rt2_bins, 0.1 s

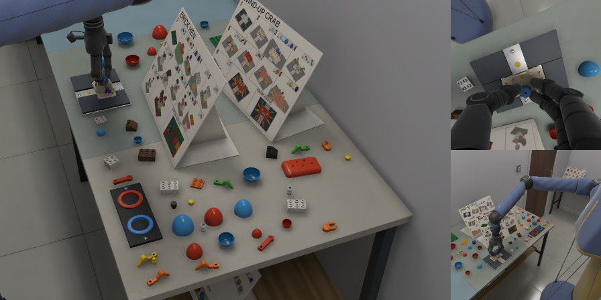R 766 136 861, 1 0 -100, 75 66 1, 14, tips 0 -19 176, 15 17 177, -15 18 178. Base. Camera -178 -1279 1999, 55 51 -66, 69 -73 1

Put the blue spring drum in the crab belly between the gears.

0 127 127 126 128 128 128 255 128 128 128 128 128 128 128 128 128 128 128 128
